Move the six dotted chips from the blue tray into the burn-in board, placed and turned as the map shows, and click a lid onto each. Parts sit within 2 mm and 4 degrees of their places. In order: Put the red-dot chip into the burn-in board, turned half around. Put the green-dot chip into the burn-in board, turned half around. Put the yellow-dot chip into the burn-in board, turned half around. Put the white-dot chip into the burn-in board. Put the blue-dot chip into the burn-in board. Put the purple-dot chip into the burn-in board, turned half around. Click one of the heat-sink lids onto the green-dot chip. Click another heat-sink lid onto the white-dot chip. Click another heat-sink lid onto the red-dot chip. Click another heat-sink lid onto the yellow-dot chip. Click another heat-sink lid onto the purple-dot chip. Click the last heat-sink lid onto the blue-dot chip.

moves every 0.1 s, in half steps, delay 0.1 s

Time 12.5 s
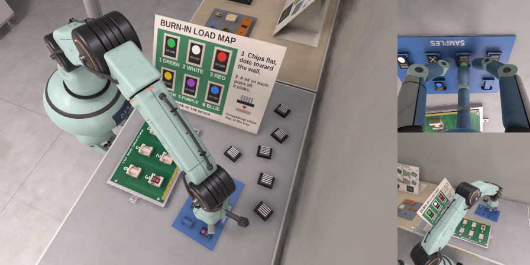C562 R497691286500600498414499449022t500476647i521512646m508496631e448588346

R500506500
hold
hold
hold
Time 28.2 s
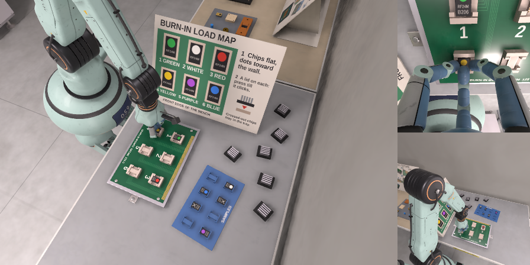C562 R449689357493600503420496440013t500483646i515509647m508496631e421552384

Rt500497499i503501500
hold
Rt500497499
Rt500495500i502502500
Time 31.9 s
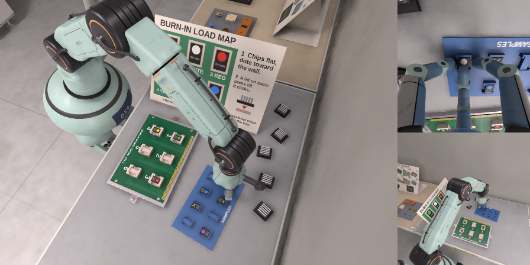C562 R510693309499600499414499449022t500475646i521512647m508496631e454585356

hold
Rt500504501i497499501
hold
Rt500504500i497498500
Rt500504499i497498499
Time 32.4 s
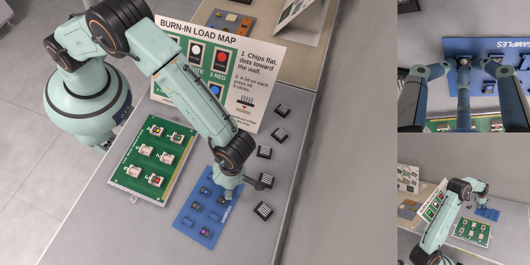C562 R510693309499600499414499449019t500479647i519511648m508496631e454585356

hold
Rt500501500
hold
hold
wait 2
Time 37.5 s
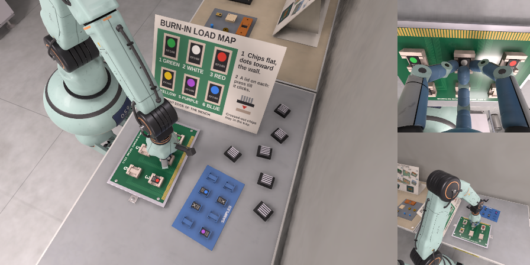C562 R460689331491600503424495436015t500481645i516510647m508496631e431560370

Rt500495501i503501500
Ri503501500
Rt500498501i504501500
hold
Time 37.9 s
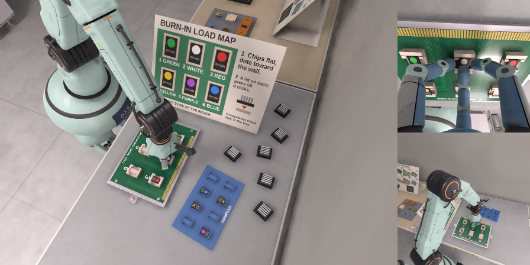C562 R460689331491600503424495436021t500476646i519512646m508496631e431559370

hold
R503484497i502501500
R510470492500502500500i501500500
R538474467497506497500
R569486440497510495500
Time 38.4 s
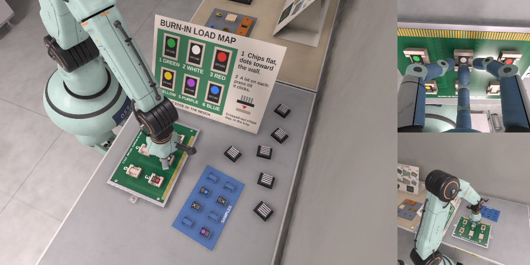C562 R461687330491600503423495436023t500475646i521513646m508496631e429559372

R587500426496514493500
R590508424496514493500
R583510429494512493500
R571510440494512493500
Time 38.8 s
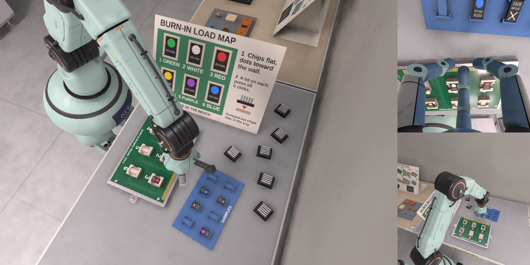C562 R478684315495600501418497443023t500475646i522513646m508496631e437566363

R551508459497508495500
R530506475497504497500
R514502489497502497500
hold
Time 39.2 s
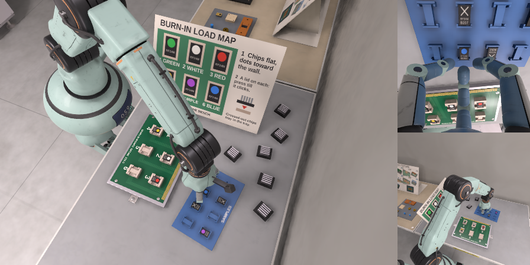C562 R490686305498600499414498449023t500475646i522513646m508496631e443574357

hold
hold
R500516500
R500530500
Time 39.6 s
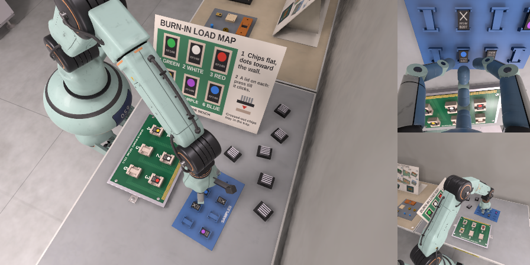C562 R490686305499600499414499449023t500475646i522513646m508496631e443573358

R502530500
R500522500
R500514500
R500508500
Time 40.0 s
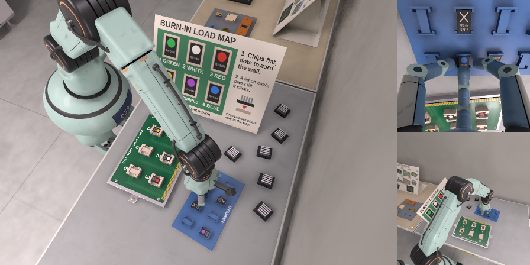C562 R490692305499600499414499449023t500475646i522513646m508496631e444576356

hold
hold
hold
R500498500
hold
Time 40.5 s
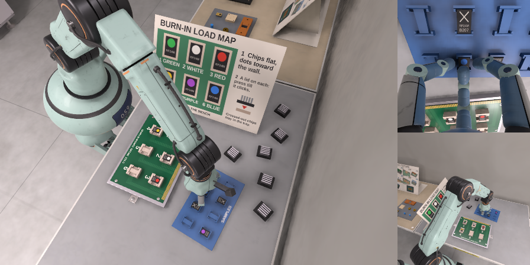C562 R490693305499600498414499449023t500475646i522513646m508496631e445577355

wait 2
Rt500504501i497499501
hold
Rt500504500i497498500
Rt500503499i496498499
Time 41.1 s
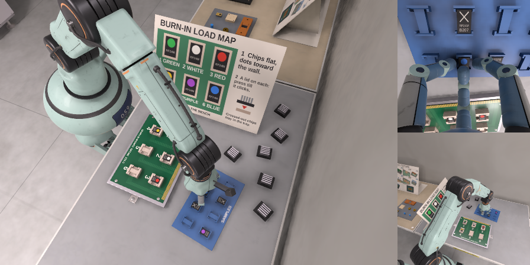C562 R490693305499600498414499449020t500478647i520512647m508496631e445576356

hold
Rt500501500
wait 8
Rt500502500i499499500
hold
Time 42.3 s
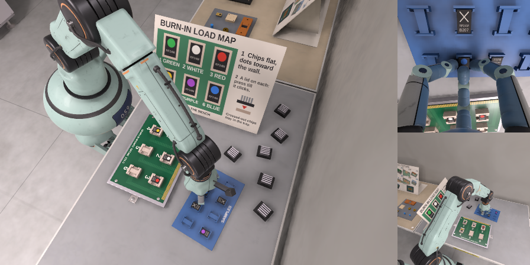C562 R490693305499600498414499449015t500481647i516510646m508496631e445576356

Ri499499500
Ri499499500
Rt500501499i498498500
Rt500502499i498497500
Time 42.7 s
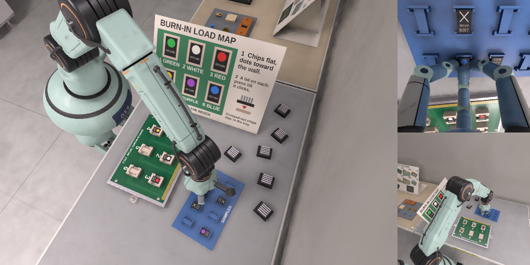C562 R490693305499600498414499449014t500482647i516510647m508496631e445576356

Rt500503499i498497500
Rt500504499
Ri498497499
Rt500504498i498497498
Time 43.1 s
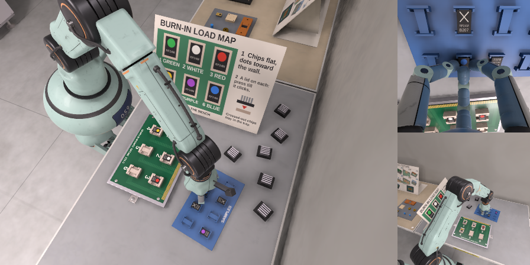C562 R490693305499600498414499449013t500483646i515509647m508496631e445576356

Ri499497499
Rt500503498i500497499
R500498500
R498484500
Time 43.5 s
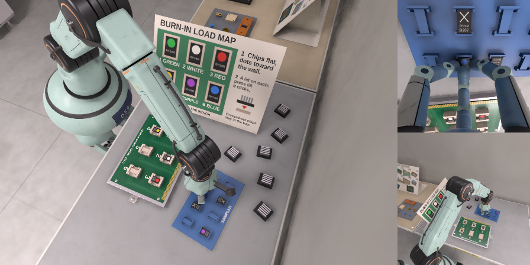C562 R491693305499600498414499449012t500484646i516509647m508496631e445576356

R492470502500498500500
R463462508500496502500
R428464517503496503500
R405474524503496503500
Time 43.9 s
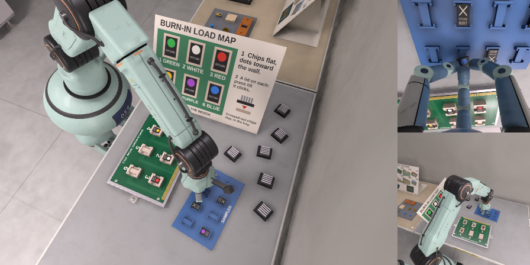C562 R487687306499600498415498448013t500485645i517509647m508496631e441572358

R397488526503494503500
R395496526503494505500
R395498526503494505500
R393498527503494505500
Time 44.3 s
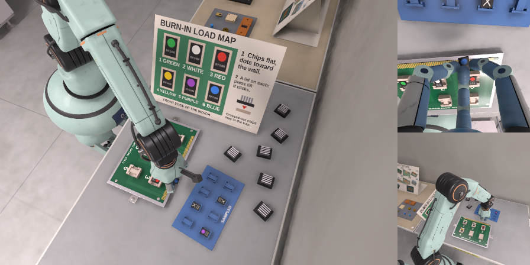C562 R465684312497600500417498444013t500485645i517509647m508496631e431562364

R396498528503494505500
R405498524503494505500
R421498521503496505500
R442500514503496503500
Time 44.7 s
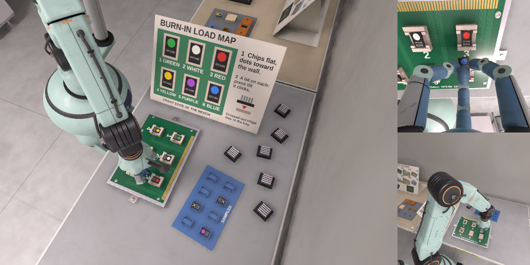C562 R443683318494600502420497441013t500485645i517509647m508496631e422556369

R465500509
R485500505
R496500501500500502500
hold
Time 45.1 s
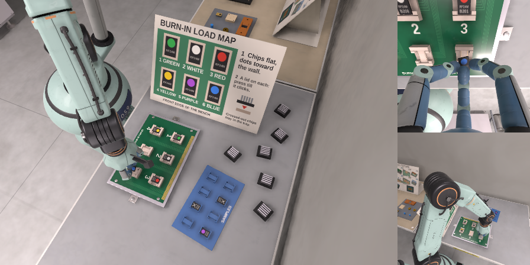C562 R434683320493600503421496439013t500485645i517509647m508496631e418555371

hold
R500510500497508503500
R500520502491516504500
R501522504490516502500
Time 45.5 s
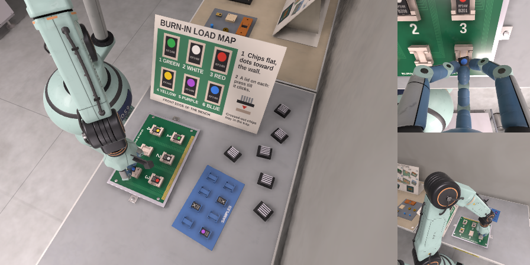C562 R434684320492600502419495441013t500485645i517509647m508496631e419555370

R501518504492514502500
R500514502
R498510502
hold
